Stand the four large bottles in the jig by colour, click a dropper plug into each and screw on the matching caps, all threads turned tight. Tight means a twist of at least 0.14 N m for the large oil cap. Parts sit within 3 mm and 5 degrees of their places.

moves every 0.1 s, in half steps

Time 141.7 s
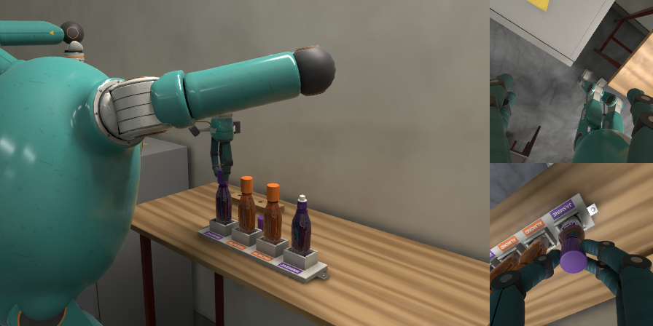C515 R484582527501600502478498598019t500482645i512518647m488517647e531514468 L365552611500600500597500475126t500575645i512426647m488426647e300498574

R497506501500616500500
R499506502500616500500
R499506502500618500500
R499506502500618500500e498494511
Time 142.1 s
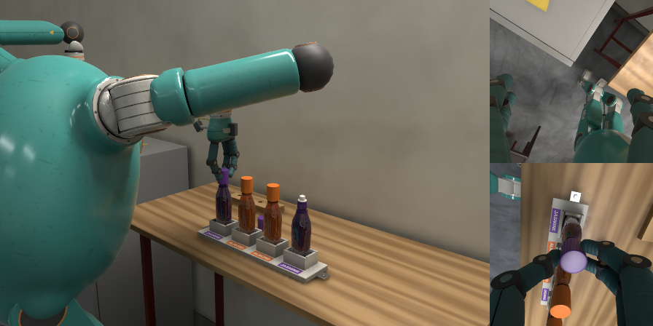C515 R484582527502600501559498581019t500482645i512518647m488517647e530512470 L365552611500600500597500475126t500575645i512426647m488426647e300498575

R499506502502616501500
R501504503500616500500
R501504503500618500500
R501506503500614500500e498494506
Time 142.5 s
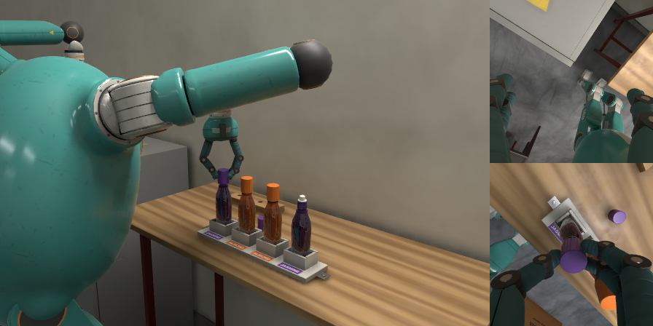C515 R484583528502600499600498510019t500482645i512518647m488517647e530511471 L365552611500600500597500475126t500575645i512426647m488426647e300498574

R501506503500594500500
R502504501500570500500
R502504501500540500500
hold
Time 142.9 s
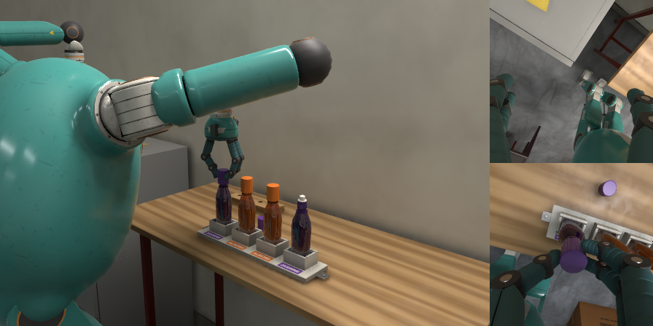C515 R484583528501600498591498459019t500482645i512518647m488517647e529510471 L365552611500600500597500475126t500575645i512426647m488426647e300499574

hold
R500504500t500513495i500489496m500489496
R500502500t500504499i500496499m500496499
Rt500499500i500501500m500501500
R500502500500496500500t500498500i500502500m500502500
R500502500500476500500t500497500i500503500m500503500
